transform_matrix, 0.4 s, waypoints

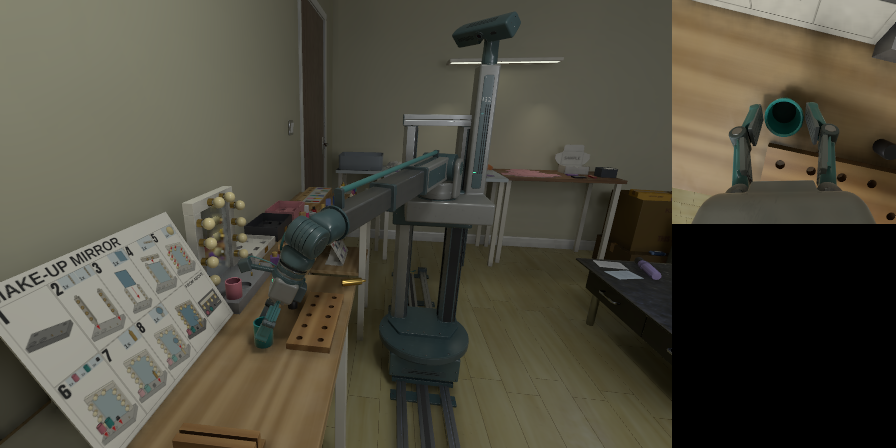R 954 -452 44, 10 -42 -90, -96 -26 1, 53. Base. Camera 1605 -189 492, -94 -15 -29, -16 99 1
matrix: 0.241 -0.965 0.105 0.954 -0.868 -0.263 -0.421 -0.452 0.434 0.010 -0.901 0.044; gripper: 0.053
base: 0.000 0.000 0.000

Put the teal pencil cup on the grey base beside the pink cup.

matrix: 0.244 -0.965 0.098 0.954 -0.870 -0.263 -0.417 -0.452 0.428 0.016 -0.904 0.044; gripper: 0.036
